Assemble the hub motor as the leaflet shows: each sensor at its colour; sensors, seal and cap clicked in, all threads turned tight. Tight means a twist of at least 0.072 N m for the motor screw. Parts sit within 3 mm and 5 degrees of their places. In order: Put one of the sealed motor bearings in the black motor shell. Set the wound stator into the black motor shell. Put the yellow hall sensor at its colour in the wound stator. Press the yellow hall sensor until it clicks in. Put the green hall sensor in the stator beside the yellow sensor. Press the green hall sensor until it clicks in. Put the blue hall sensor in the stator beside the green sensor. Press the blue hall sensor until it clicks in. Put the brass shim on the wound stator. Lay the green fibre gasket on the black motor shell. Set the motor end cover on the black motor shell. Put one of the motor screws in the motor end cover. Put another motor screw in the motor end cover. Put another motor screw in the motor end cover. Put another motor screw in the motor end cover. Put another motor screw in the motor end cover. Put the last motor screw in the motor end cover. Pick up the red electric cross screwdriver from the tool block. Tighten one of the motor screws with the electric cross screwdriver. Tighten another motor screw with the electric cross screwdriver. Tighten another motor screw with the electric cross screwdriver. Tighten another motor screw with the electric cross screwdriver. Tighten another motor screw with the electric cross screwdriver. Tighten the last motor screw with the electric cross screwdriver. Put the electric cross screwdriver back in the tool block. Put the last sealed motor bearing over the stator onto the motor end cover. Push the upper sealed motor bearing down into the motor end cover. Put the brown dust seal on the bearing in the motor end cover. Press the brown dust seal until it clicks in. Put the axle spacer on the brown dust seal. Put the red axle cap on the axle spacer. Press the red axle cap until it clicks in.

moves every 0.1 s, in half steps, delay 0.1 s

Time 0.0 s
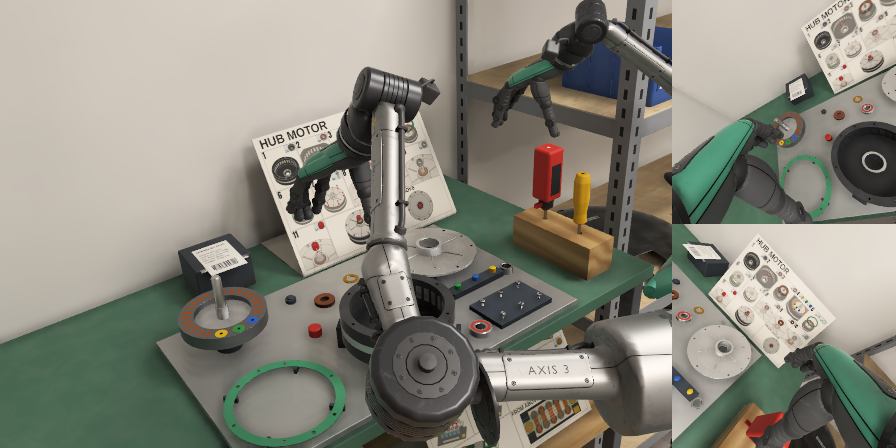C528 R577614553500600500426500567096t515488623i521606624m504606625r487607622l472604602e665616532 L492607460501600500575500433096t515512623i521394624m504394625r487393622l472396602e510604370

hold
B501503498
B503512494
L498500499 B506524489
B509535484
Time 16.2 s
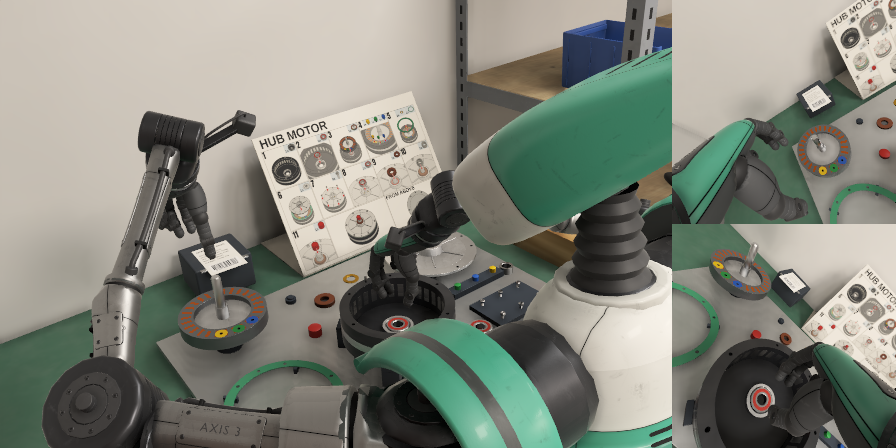C528 R509652483499600499430500571030t515524624i523569626m506569625r490540566l479539560e604636485 L436618470517598511557499418067t515495624i524415625m506411625r490460566l479461560e439611368

R432452517483504517500t500499500i500499500m500499500r500500501l501500500 L462602562532496454500t500487500i500512500m500512500
R410464524474506528500t500499500i500501500r500500501 L464606556534496455500t500489500i500507500m500512500
R398474530469508534500l500500501e449508492 L472602547529496464500t500490500i500505500m500510500e509558492
R394484532465510539500 L479590535520496475500t500498500i500504500m500505500e508544496
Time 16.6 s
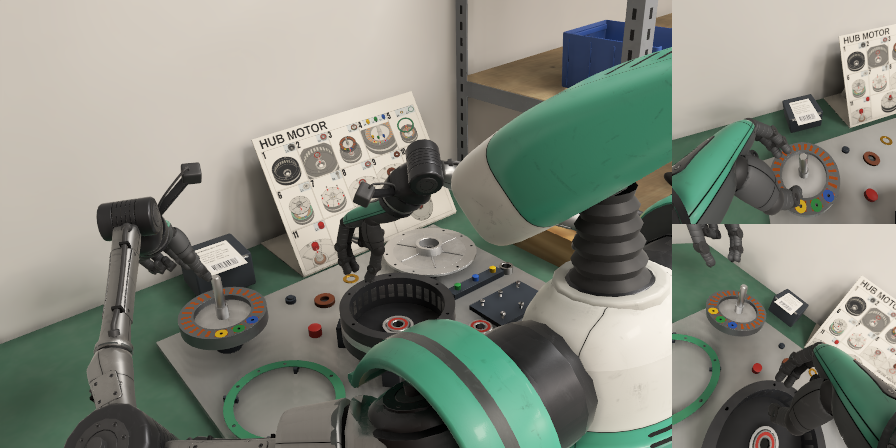C528 R490644487481597482433501574029t515524624i524568625m506568625r490540566l479539560e592636484 L430640482544584532559499419039t515481624i524427625m506426625r490460566l479461560e440624367

R391490532464510543500 L488568521511498486500t500498500m500503500
R391498532465510546500 L494548511t500498500
R392500531469510544500 L499526504t501488498i499505499m500506498r500500498l500500498
R396502529474510538500 L502512501t500499500i500501500m500501500r500501500l500501500
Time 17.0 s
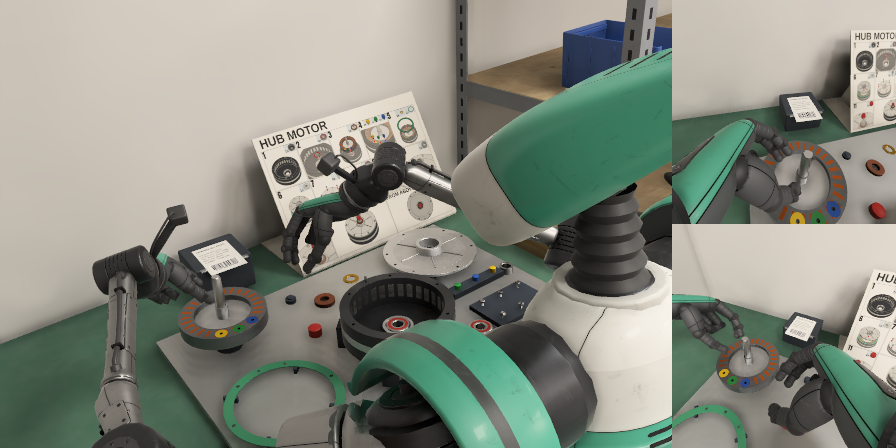C528 R466641493453579461437501578029t515524624i524569625m506568625r490540566l478539560e581641479 L429651486549579536560500420031t515476624i524430625m506430625r490460566l479461559e442629368

R406502524480508528500 Lt500501500i500499500r500500501l500500501
R419504519488506518500 L500500497501500498500t499504501r500500501l500500501
R436502515494504511500
R457500511 L500498500500500500500
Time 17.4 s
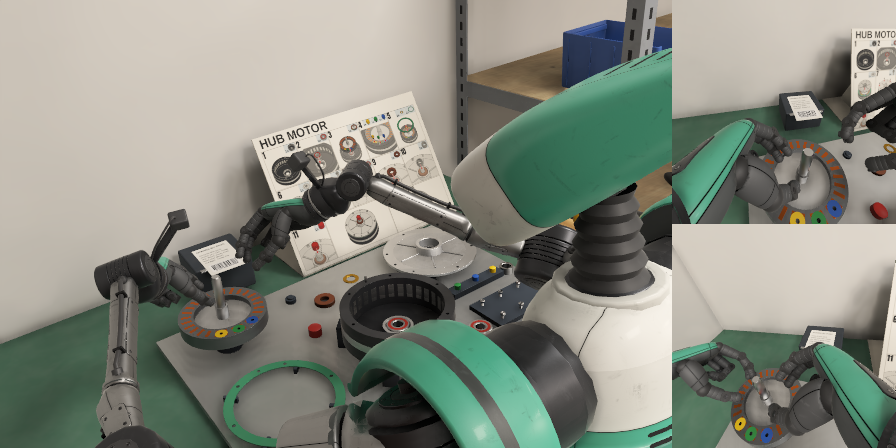C528 R446641497441567455440501580029t515524624i524569625m506568625r490540566l478539560e568639474 L428651486550579537560500420032t515477624i524430625m506430625r490460566l478461560e442629367

R476500507
R490500502
hold
hold
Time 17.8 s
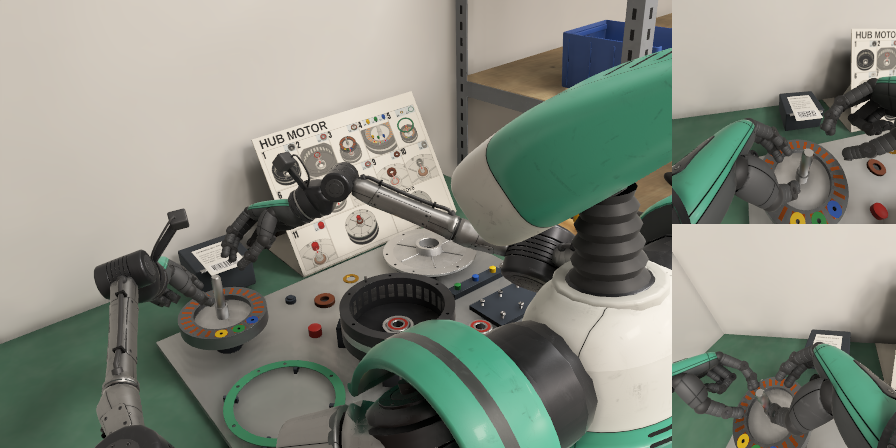C528 R444641497440567456441500580029t515524624i524569625m506568625r490540566l478539560e565637473 L429651486549579537560500420032t515477625i524429625m506430625r490460566l478461560e442629367

hold
hold
R502500501
L503498500
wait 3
